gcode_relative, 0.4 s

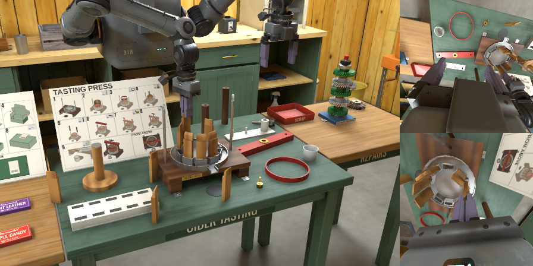R 378 50 983, 1 0 -100, -95 -31 -1, 6. L 518 315 1175, 0 0 -100, 0 -100 0, 94. Base. Camera 1594 -433 1518, -83 36 -42, 40 92 1

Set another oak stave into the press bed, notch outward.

T1 G91 G1 X0.2 Y-0.3 Z-25.6 A0.0 B0.0 C0.0 S0.0
